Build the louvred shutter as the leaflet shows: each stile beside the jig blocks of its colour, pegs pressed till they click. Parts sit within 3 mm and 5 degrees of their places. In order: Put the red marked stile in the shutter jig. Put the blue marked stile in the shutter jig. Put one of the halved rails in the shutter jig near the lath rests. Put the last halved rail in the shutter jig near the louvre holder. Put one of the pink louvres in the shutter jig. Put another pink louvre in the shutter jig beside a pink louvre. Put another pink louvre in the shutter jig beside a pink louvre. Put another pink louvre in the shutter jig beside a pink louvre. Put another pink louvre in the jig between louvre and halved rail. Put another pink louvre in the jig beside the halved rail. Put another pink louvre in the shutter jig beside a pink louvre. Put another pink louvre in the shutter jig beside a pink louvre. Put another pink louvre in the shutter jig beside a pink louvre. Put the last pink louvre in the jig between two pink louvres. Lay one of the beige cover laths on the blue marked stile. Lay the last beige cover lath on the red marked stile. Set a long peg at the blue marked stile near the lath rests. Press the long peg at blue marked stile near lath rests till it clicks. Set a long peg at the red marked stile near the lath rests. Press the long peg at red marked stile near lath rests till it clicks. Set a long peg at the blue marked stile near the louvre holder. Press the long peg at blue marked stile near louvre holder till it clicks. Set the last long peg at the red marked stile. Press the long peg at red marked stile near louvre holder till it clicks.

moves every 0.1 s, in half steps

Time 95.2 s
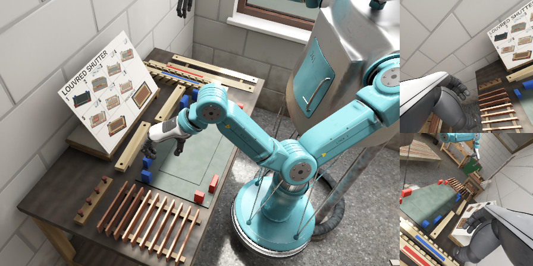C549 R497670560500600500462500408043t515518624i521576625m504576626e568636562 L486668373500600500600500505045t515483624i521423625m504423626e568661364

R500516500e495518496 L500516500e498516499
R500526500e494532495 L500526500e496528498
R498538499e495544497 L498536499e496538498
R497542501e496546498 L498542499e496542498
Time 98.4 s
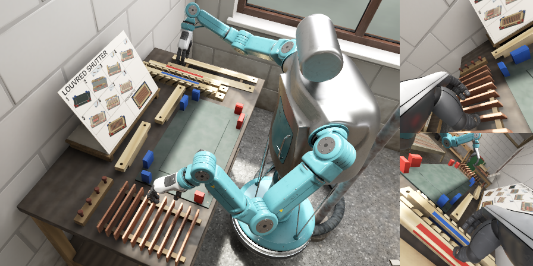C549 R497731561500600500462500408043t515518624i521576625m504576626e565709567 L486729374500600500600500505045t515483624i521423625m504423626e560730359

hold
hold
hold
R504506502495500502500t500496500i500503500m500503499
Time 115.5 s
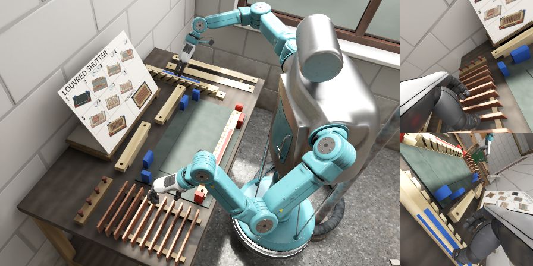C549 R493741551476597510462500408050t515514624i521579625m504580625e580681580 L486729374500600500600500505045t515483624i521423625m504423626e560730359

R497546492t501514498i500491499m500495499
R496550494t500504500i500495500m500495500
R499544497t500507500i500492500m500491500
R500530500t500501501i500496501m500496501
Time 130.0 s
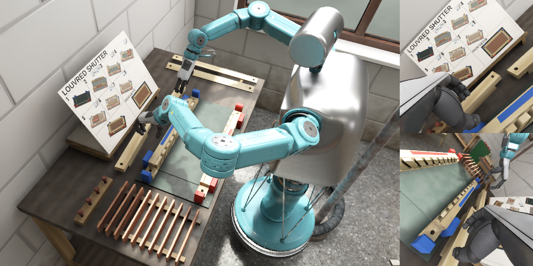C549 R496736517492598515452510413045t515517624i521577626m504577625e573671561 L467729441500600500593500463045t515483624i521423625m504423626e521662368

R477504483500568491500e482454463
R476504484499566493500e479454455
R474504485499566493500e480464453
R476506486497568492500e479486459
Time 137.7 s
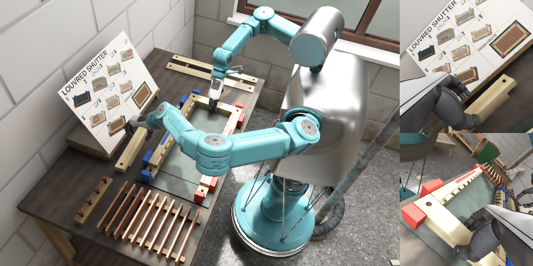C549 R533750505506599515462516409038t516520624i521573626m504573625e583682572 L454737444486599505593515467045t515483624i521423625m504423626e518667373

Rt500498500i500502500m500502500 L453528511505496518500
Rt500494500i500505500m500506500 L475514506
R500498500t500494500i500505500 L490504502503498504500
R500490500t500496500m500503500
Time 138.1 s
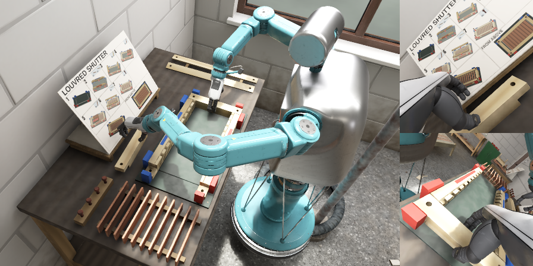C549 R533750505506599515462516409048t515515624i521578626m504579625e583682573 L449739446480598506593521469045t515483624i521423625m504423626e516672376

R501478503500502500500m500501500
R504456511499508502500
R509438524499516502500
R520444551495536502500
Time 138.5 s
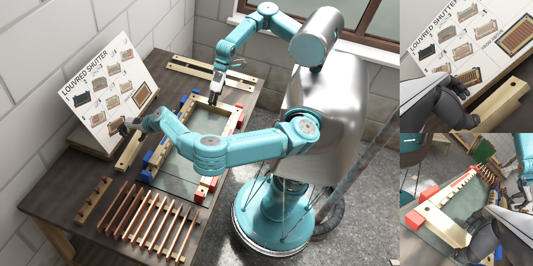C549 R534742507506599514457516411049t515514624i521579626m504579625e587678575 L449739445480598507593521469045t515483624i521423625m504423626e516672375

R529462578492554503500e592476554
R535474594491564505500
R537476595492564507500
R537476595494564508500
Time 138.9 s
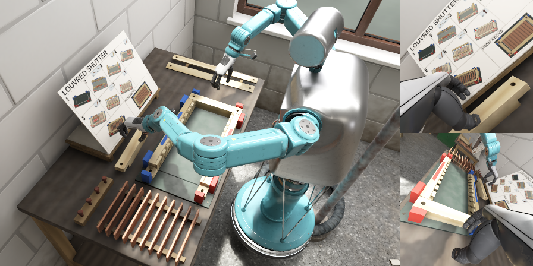C549 R542735527506600505420507440049t515514624i521579626m504579625e608675586 L449739446480598507593521469045t515483624i521423625m504423626e516672375

R538476593495564506500
R534476587497562507500
R531478579497556507500
R523484559497540505500
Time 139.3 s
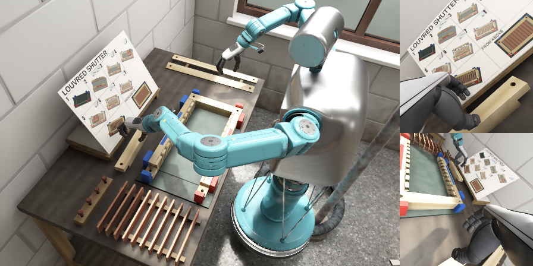C549 R548730542502600500403502474049t515514624i521579626m504579625e630677590 L449739446480598507593521469045t515483624i521423625m504423626e516672375

R515490538501526503500
R506496516502512501500 L500502500
R502500505
R499502502500500500500
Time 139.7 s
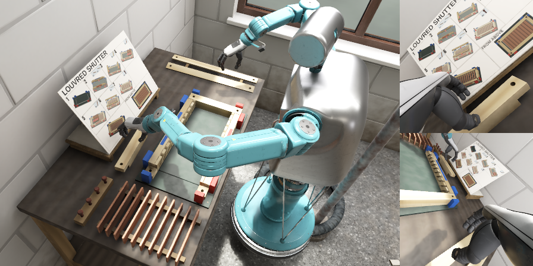C549 R550729547500600500401500486049t515514624i521579626m504579625e636678590 L449740445480598507593521469045t515483624i521423625m504423626e516672375

R500500500
hold
L500508500
L500526500e497506505
L497544501499500502500
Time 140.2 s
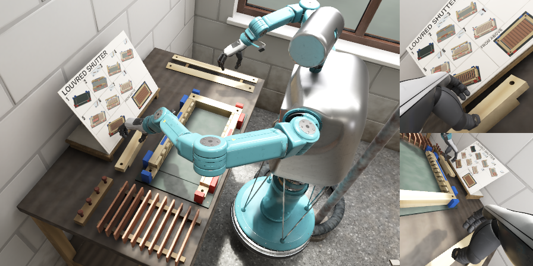C549 R550729547500600500401500486049t515514624i521579626m504579625e636678590 L449741446480598507593521469045t515483624i521423625m504423626e516673376

L497556501
L500552500t500495500i500505500m500506499
L501538498t500490500i500510500
L500522500t500494500i500505500
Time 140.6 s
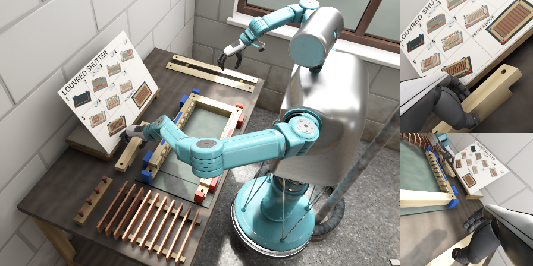C549 R550729547500600500401500486049t515514624i521579626m504579625e636678590 L449751446480598506593521469040t515481624i521426625m504426625e515678378

Lt500501500i500499500m500501500
Lt501486497i500509498m500505499
Lt503471491i499520494m500510497
Lt504460484i499527491m500514495
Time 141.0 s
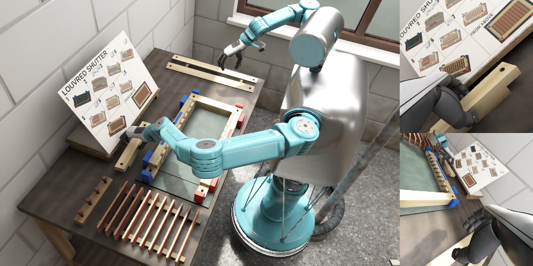C549 R550729547500600500401500486049t515514624i521579626m504579625e636678590 L449753446480598506593521469034t515478624i521429625m504428625e515679378

L500498500
L500486500t505460484i499527491m501515495
L500466500500502500500
L502434496500504500500t505461484e508460484
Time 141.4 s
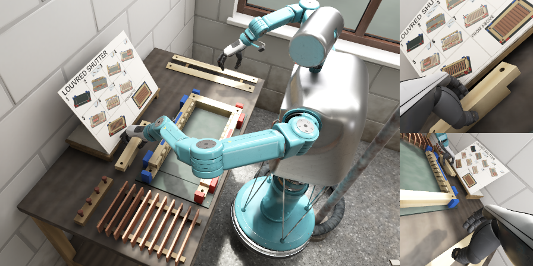C549 R550729547500600500401500486049t515514624i521579626m504579625e636678590 L449750446480598506593521469033t515477624i521430625m505429625e515678377

Re500494500 L508412493500510500500t504463486i500524492m500513496e515448474
L524410478500524500500t503465487i500522493m500512496e532454442
L538420462500540500500t503467489i500521494m500511497e545472419
L546450453501550498500t503469490i499519494m500510497e551498411
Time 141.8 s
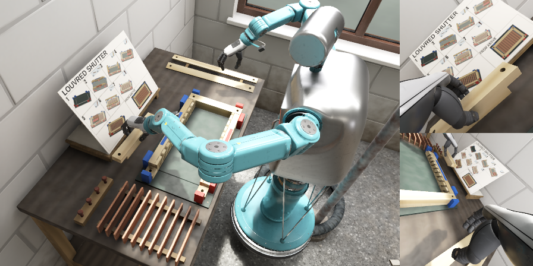C549 R550729547500600500401500486049t515514624i521579626m504579625e636676590 L454733441481598509586521454033t515478624i522430625m504429625e521669366

L549478452501556498500t503470490
L549492452500556500500t503472491i498518495m500510497
L546492453500552500500i499517495m500509497e544520444
L546496455500550500500e537538454
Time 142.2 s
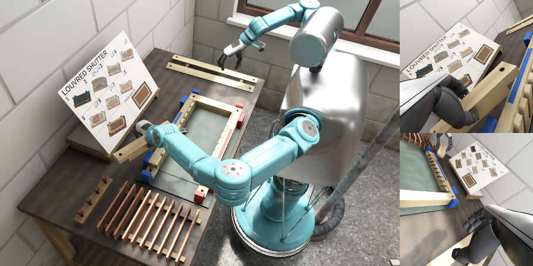C549 R550729547500600500401500486049t515514624i521579626m504579625e636677590 L463730433485598515566521428033t515478624i521430625m504429625e531672352

L550498451499556497500e534542461
L555498444499564497500
L560494440501570498500
L561492441503570499500
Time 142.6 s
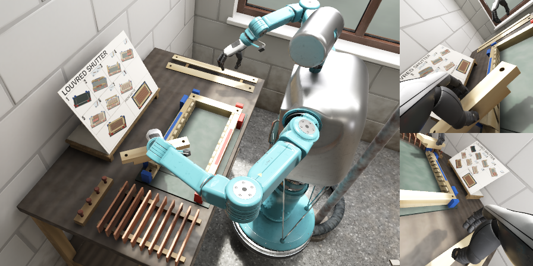C549 R550729547500600500401500486049t515514624i521579626m504579625e636677590 L474729423493598519532520407033t516478624i521430625m504429625e537678345

L560494442501568498500
L560498442501568498500
L557512445499564497500
L552530451499558497500
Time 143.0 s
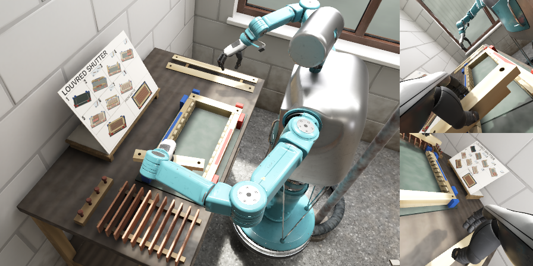C549 R550729547500600500401500486049t515514624i521579626m504579625e636677590 L488729409503598521480521404033t516478624i521430625m504429625e539680343

L533540467498540499500
L517540484498520499500
L505526494
hold
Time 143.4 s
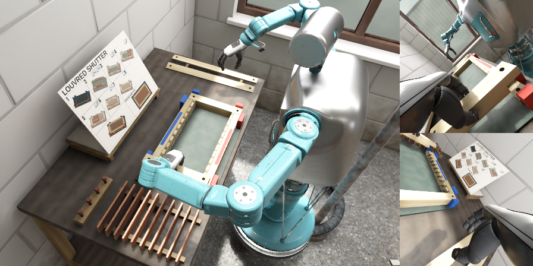C549 R550729547500600500401500486049t515514624i521579626m504579625e636677590 L492736405507598519463521409033t516478624i521430625m504429625e538682344

hold
L502500501
hold
L502504501498500499500
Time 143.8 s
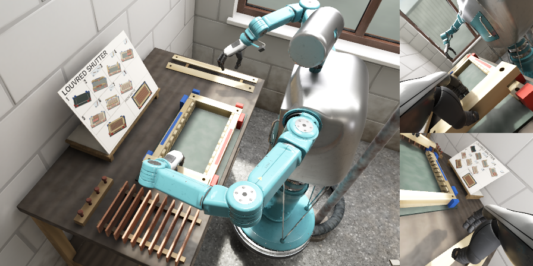C549 R550729547500600500401500486049t515514624i521579626m504579625e636677590 L493736405507598519463520409033t516478624i521430625m504429625e538682344

L502514501494502499500
L501522503494502499500
L499526502496502498500e492498507
L500526500e489498508
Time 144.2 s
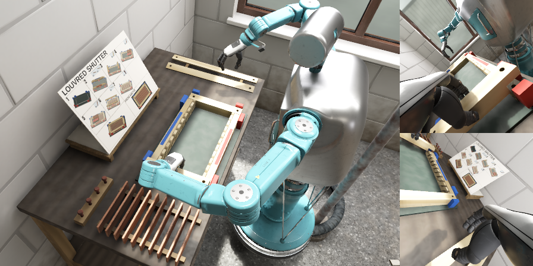C549 R550729547500600500401500486049t515514624i521579626m504579625e636677590 L493741405509598516462518409033t516478624i521430625m504429625e537682345

L499524497498500499500
L501520498
L499514502501500503500
L499508502
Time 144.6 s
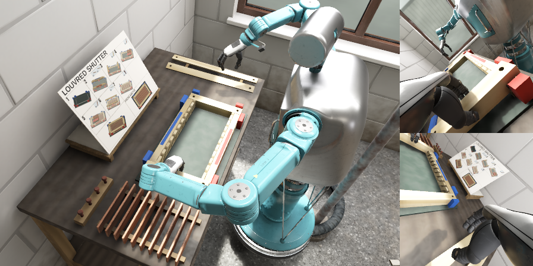C549 R550729547500600500401500486049t515514624i521579626m504579625e636677590 L493745405508598516462517409033t516478624i521430625m504429625e536682346

L497504501502500505500
L498506499t501471491i499518495
L501514498
L501520498
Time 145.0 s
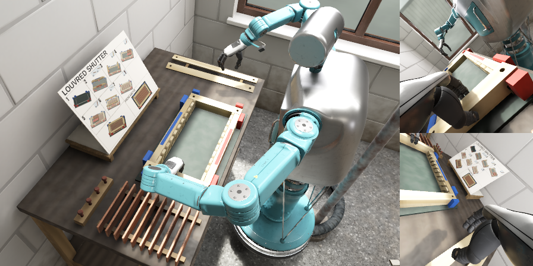C549 R550729547500600500401500486049t515514624i521579626m504579625e636677590 L493748405506598516462517409033t515478624i521430625m504429625e536683346

L502522501
L502518501
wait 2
L501502498t502476493i499515496m500508498
Lt501491498i500506499m500503499
Lt500501500i500499500m500499500
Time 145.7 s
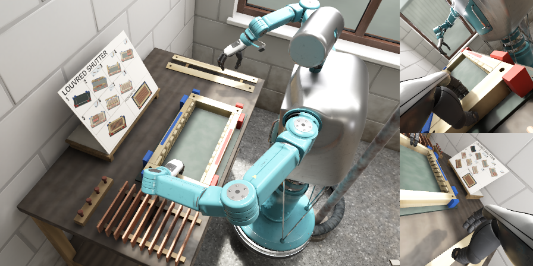C549 R550729547500600500401500486049t515514624i521579626m504579625e636677590 L493750405506598516462517409033t515478624i521430625m504429625e536684346

L500500500t500501500m500499500
Lt500502500i500498500m500498500
L500500500t500502500i500498500m500498500
Lt500506500i500495500m500495500
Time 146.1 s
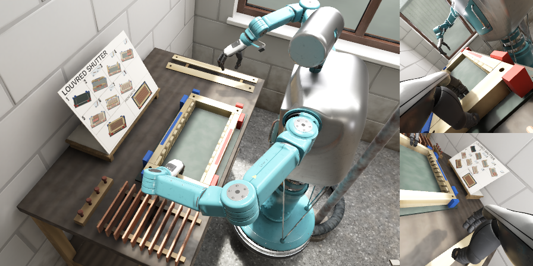C549 R550729547500600500401500486049t515514624i521579626m504579625e636677590 L493750405506599516462517409040t515481624i521426625m504426625e536684346

Li500494500m500494500
Lt500504500i500496500m500496500
Lt500501500
hold
hold
Lt500499500
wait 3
L500498500
L500490500
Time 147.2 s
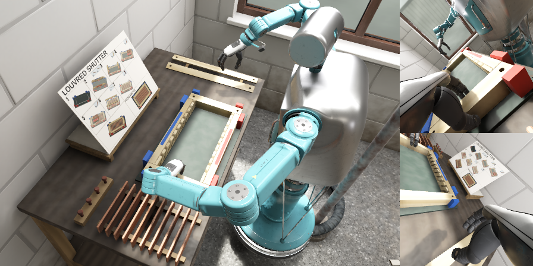C549 R550729547500600500401500486049t515514624i521579626m504579625e636677590 L493750405506599516462517409048t515485624i521422625m504421625e536684346

L498480499500498500500t500498500i500502500m500502500
L489460495500492500500t500492500i500508500m500508500
L478444490499482502500t500488500i500512500m500512500
L457456478495462502500t500489500i500512500m500512500
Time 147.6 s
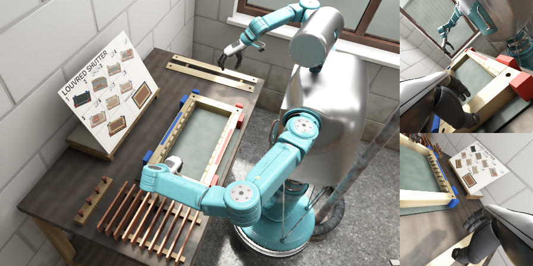C549 R550729547500600500401500486049t515514624i521579626m504579625e636677590 L491743404505599516467517407035t515479624i521428625m504428625e538682345

L438482468493444501500t500490500
L425498462494434499500t500498500i500505500m500505500
L421500461494432499500t500497500i500503500m500504500
L421498461492432498500t500499500m500501500
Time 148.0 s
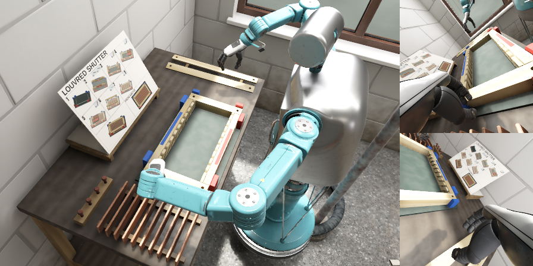C549 R550729547500600500401500486049t515514624i521579626m504579625e636677590 L476740397499599512510512401019t515471624i521437625m504437625e540682343

L423498461492432498500t501489497i500507497m500503498
L422500463492432498500t500498500i500501500m500501500e494488504
L420500462492432498500t501493498i500505499m500503499
L419498462493432497500t501489497i500507498m500505499
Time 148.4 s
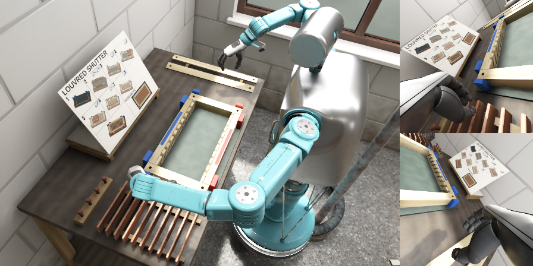C549 R550729547500600500401500486049t515514624i521579626m504579625e636677590 L460740388497600505555506417011t515466623i521440625m504439625e539680344

L420500462495432497500t500503501i500498501m500499501
L424498464495436497500t499506502m500498501
L429498467495440496500
L446500474495454496500
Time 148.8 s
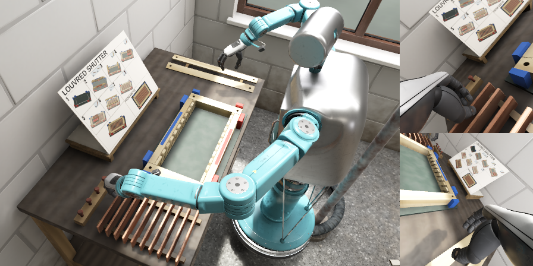C549 R550729547500600500401500486049t515514624i521579626m504579625e636677590 L446740381499600502584502445012t515466624i521440625m504439625e533678349

L464502483496470498500
L482500491498486499500
hold
hold
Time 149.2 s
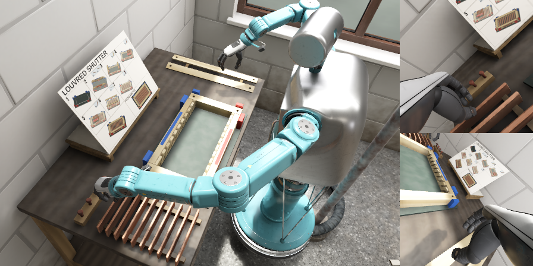C549 R550729547500600500401500486049t515514624i521579626m504579625e636677590 L440740378501600500593499462014t515468624i521438626m504439625e530678352

L500512500499500502500
L501526498498498504500
L501536498
L501538498t500497500i500504500m500503500
